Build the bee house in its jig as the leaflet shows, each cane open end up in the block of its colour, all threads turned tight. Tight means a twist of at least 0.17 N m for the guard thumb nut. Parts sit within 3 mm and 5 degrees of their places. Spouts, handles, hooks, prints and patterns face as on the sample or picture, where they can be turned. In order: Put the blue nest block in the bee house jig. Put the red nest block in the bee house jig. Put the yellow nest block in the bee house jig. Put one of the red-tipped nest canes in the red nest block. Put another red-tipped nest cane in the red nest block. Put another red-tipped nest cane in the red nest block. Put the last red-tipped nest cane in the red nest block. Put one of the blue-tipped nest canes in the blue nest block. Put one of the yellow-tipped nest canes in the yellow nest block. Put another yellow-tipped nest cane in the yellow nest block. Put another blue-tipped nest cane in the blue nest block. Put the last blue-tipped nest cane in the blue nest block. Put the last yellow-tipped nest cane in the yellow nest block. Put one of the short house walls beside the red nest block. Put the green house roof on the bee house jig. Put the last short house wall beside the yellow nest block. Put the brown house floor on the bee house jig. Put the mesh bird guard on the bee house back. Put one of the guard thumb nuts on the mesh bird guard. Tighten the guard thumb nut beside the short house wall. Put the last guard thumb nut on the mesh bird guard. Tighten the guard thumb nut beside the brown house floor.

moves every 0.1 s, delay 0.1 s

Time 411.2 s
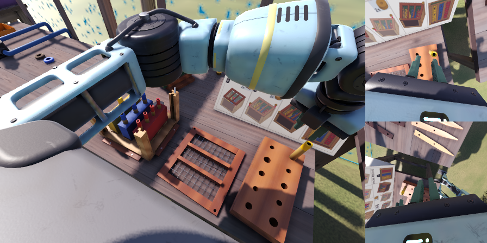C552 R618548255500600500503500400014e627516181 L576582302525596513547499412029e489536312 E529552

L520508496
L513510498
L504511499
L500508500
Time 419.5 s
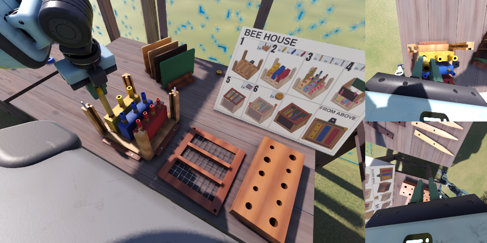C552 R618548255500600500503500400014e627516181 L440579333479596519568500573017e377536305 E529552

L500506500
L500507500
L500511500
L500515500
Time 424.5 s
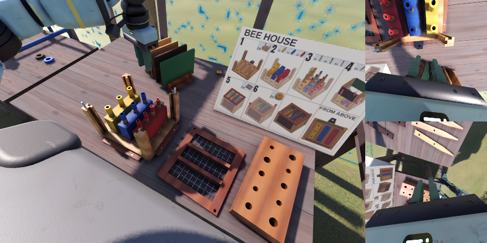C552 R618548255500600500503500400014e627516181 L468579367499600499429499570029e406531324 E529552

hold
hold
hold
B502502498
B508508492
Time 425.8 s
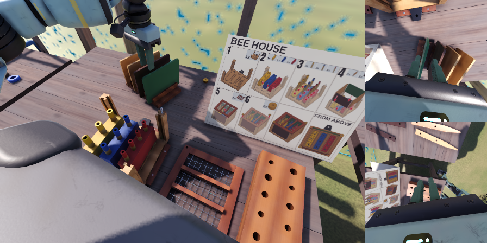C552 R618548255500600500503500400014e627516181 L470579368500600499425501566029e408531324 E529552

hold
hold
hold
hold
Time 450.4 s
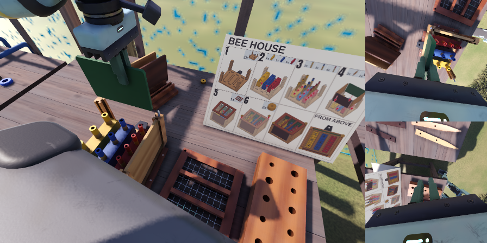C552 R617547254500600500503500400014e627515181 L466562324500600500466500406008e391523314 E529552

hold
hold
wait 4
L502501498
L504502496
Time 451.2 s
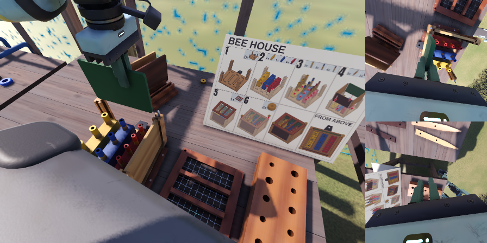C552 R617546254500600500503500400014e627515181 L466563324500600500466500406008e391523314 E529552

L503503496
L501504498
L500506500
L500507501
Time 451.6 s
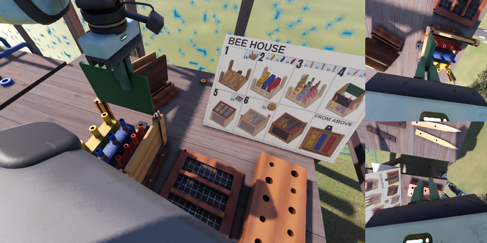C552 R617546254500600500503500400014e627515181 L467564323500600500466500406008e392523314 E529552

L500511500
L500516500
L500524500499499500500
L500531500
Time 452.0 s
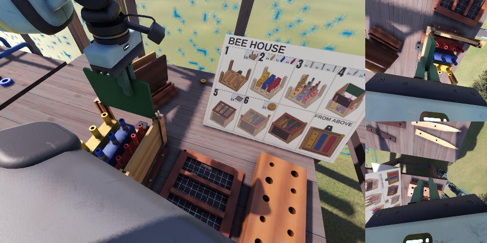C552 R617546254500600500503500400014e627515181 L467570323500600500466500406008e391526315 E529552

L500534500
L500534500
L500533500e500509501
L499532500e500509501
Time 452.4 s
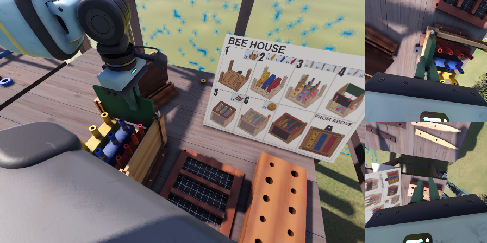C552 R617546254500600500503500400014e627515181 L467585323500600499466499406008e390531315 E529552

L499525501e501508501
L500518500e500505501
L500511500
L500506500
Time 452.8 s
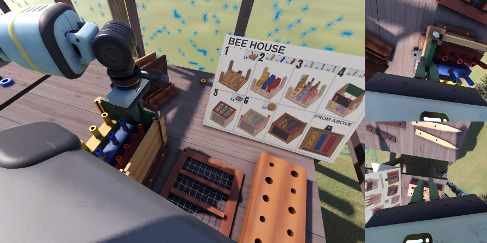C552 R617547254500600500503500400014e627515181 L467595323501600499466499406008e390534315 E529552

hold
hold
L500500500
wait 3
L500500500500500500511
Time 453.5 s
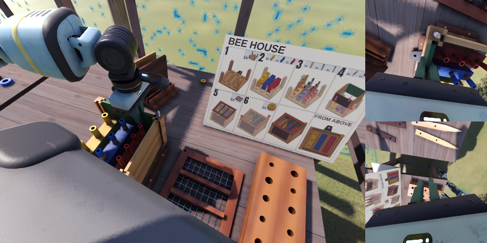C552 R617547254500600500503500400014e627515181 L467596323501600499466499406008e390534315 E529552

hold
hold
hold
L500495500
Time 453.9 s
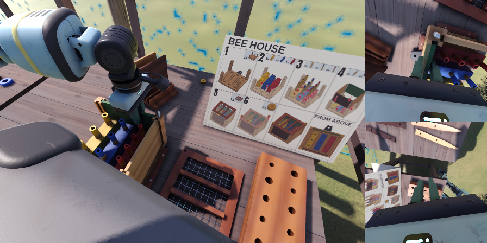C552 R617547254500600500503500400014e627515181 L467596323501600499466499406019e390535315 E529552

L500483500
L500470501
L499458503
L498456508500501500500
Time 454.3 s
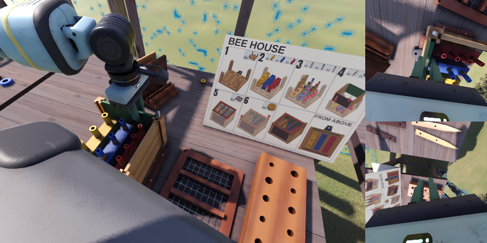C552 R617547254500600500503500400014e627515181 L467587323501600499466499406019e390531315 E529552

L497468516500503500500
L496481519500507500500
L497491516500512501500e501494500
L498496513501516500500
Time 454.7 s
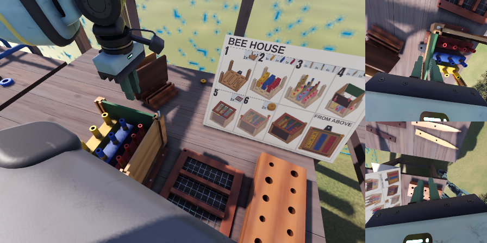C552 R617547254500600500503500400014e627515181 L466575329501600499461499408019e390529315 E529552

L498498513501518500500
L497499514500518500500
L497499515500518500500
L497500515500518500500
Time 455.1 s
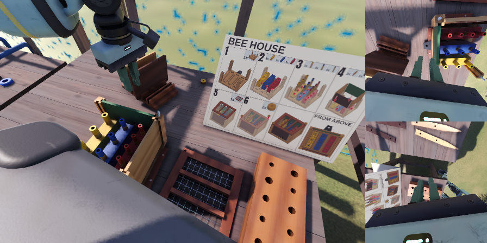C552 R617547254500600500503500400014e627515181 L464573336501600499436500423019e391528315 E529552

L497501516500518500500
L496501518500518500500
L496501520501518500500
L496502521501518500500
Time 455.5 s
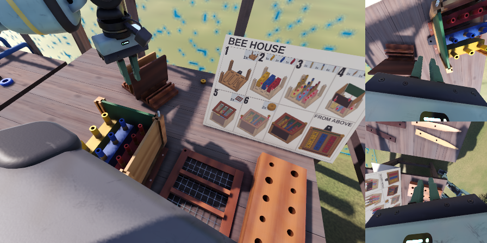C552 R617547254500600500503500400014e627515181 L463574342501600499420500440019e392529316 E529552

L496502520500518500500
L496502520500518500500e504497502
L496502520500518500500
L496501521501518500500
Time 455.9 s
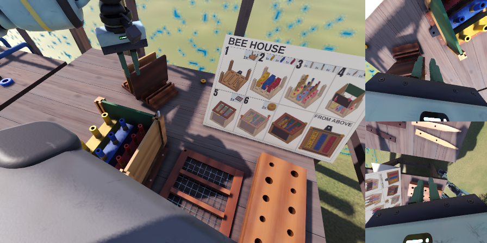C552 R617547254500600501503501400014e627515181 L461575352501600499406501467019e394529317 E529552

L496502520501518500500
L496502520500518500500
L496502520500518500500
L497501520500518500500
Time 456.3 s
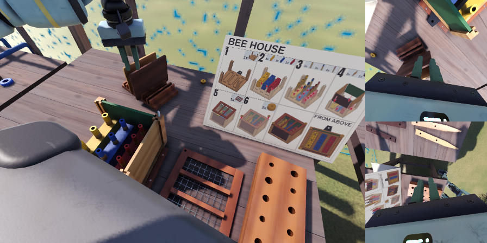C552 R618547254500600500503500400014e627515181 L460575360501600499400501491019e396530318 E529552

L496501520501518500500
L496502519501518500500
L497502518500518500500
L497502517500518500500
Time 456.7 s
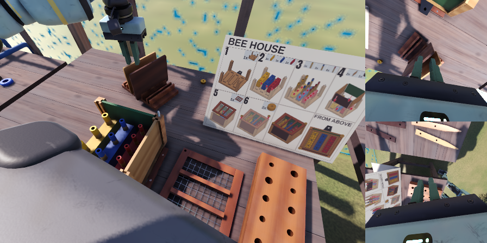C552 R618547254500600500503500400014e627515181 L458576369501600499402501518019e399530320 E529552

L497501516501518500500
L497501514501518500500e507498503
L498502513500518500500e508497503
L498502513500518500500
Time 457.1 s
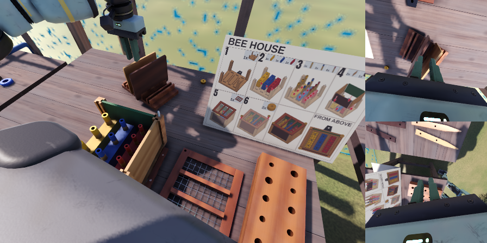C552 R618547254500600500503500400014e627515181 L457577377501600499412501547019e404530322 E529551

L497502514500518500500
L497503516501514500500
L496508518501507500500
L497511517500502500500
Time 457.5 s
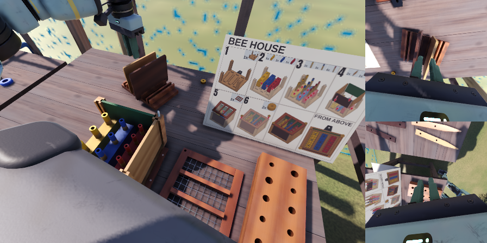C552 R617547254500600500503500400014e627515181 L456578383501600499425501566019e408531324 E529552

L499512510
L500510503
L500505500
L500501499
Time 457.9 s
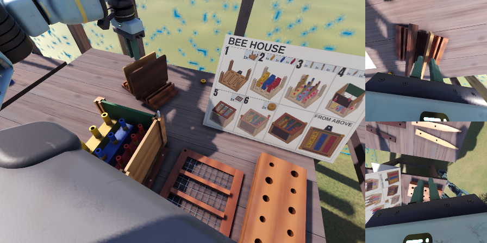C552 R617547254500600500503500400014e627515181 L455583387501600499425501566019e410532325 E529552

hold
hold
hold
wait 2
L499508501
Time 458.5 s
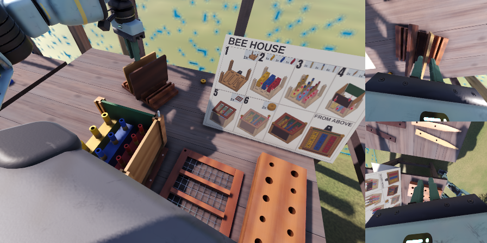C552 R617547254500600500503500400014e627515181 L455583387501600499425501566019e410532325 E529552

L499516501501500501500
L499521501
L500521501
L499519500
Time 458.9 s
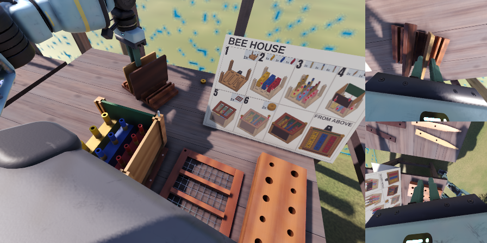C552 R617547254500600500503500400014e627515181 L455591387500600500425500566019e409536325 E529552

L500516500e500502500
L500510500e500500500
hold
hold
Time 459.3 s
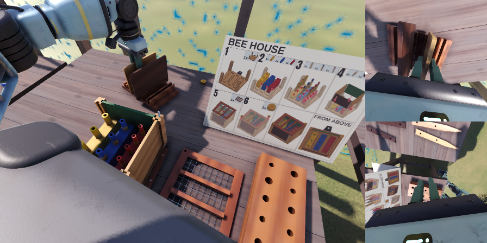C552 R618547254500600500503500400014e627515181 L455596387500600500425500566019e409537325 E529552

hold
hold
hold
L500500500500500500482
hold
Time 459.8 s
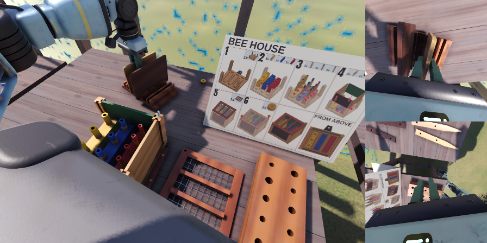C552 R617547254500600500503500400014e627515181 L455595387500600500425500566016e409537325 E529552

hold
hold
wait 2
L500494500
L500481500
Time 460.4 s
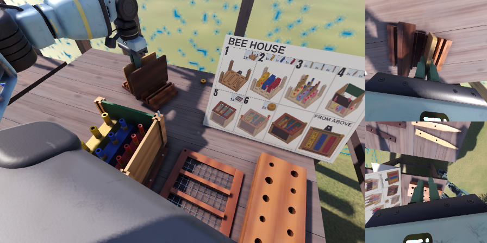C552 R617547254500600500503500400014e627515181 L455595387500600500425500566008e409537325 E529552

L500467500
L500455500
L500450499
L500449499e507477499
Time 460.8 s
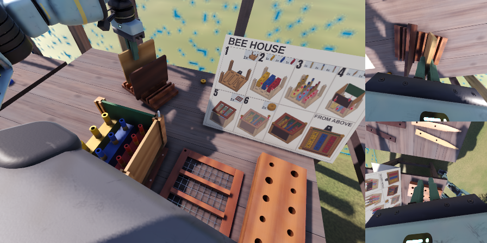C552 R617547254500600500503500400014e627515181 L455577387500600500425500566008e410530325 E529552

L503454492
L509461478
L514473466499501500500
L518483458
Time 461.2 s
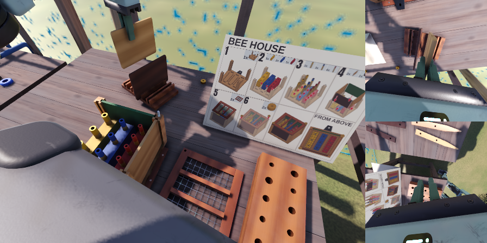C552 R617547254500600500503500400014e627515181 L458560379500600500425500567008e408523323 E529552

L520490455499502500500
L521493454e490496495
L521495453499502500500e492494495
L521495453
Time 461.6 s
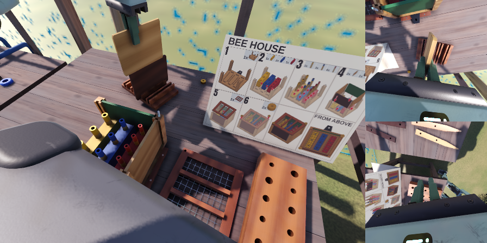C552 R617547254500600500503500400014e627515181 L467556359500600500427500569008e404522320 E529552

L521496453500501500500
L521496452500502500500
L521495453
L521495454499501499500e507490500
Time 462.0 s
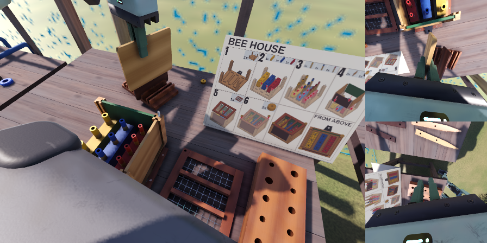C552 R618547254500600500503500400014e627515181 L475554339499600501429499570008e404520320 E529552

L519496458499502499500
L515497467
L510498479
L504499492499500500500
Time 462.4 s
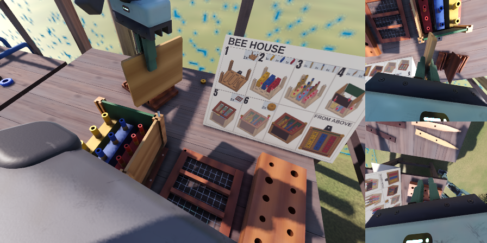C552 R617547254500600500503500400014e627515181 L481553325500600500430500571008e406517320 E529552

hold
L500500500
hold
B500500504
B500500515
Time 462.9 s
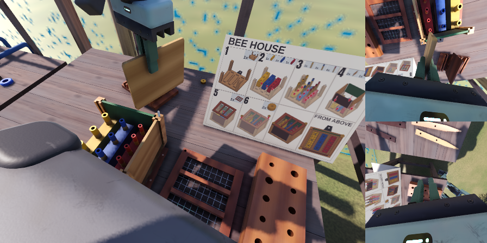C552 R617547254500600500503500400014e627515181 L482553324500600499430500571008e407516320 E529552

B500501530
B500501544
B500501557
B500501565
